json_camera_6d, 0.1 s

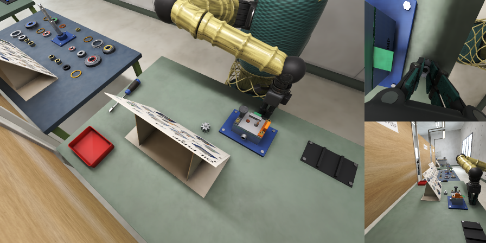R 364 -45 751, 8 52 85, 60 -71 37, 16. Base. Camera 674, -8 -52 -85
{"arm": {"position": [0.364, -0.045, 0.751], "rotation": [-0.793, -0.486, 0.369, 0.604, -0.705, 0.370], "gripper": 0.016}, "base": [0.000, 0.000, 0.000]}

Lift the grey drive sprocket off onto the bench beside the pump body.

{"arm": {"position": [0.365, -0.042, 0.756], "rotation": [-0.793, -0.485, 0.369, 0.604, -0.705, 0.372], "gripper": 0.000}, "base": [0.000, 0.000, 0.000]}
